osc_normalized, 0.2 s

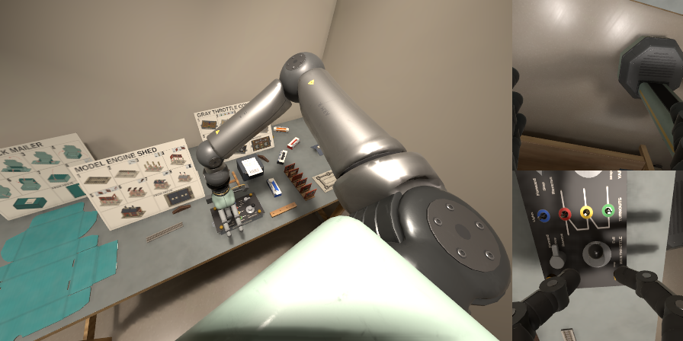R 458 -134 117, 0 -1 -100, -99 17 -1, 30, tips 0 -25 145, 23 103 129, 0 23 147, -23 102 129. L 317 484 384, 0 0 -100, 0 -100 0, 126, tips 0 76 145, 23 -74 147, 0 -74 147, -23 -74 147. Base. Head -34 49. Camera 119 -42 739, 54 -37 -75, -57 -82 0

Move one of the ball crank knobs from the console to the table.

[-0.003, 0.002, -0.077, 0.000, 0.000, 0.000, 0.53, 0.000, 0.000, 0.000, 0.000, 0.000, 0.000, 0.000, 0.000, 0.000, 0.000, 0.000, 0.000, 0.000, 0.000, 0.000, 0.000, 0.000, 0.000, -1.00, 0.000, 0.000, 0.000, 0.000, 0.000, 0.000, 0.000, 0.000, 0.000, 0.000, 0.000, 0.000, 0.000, 0.000, 0.000, 0.000, 0.000]
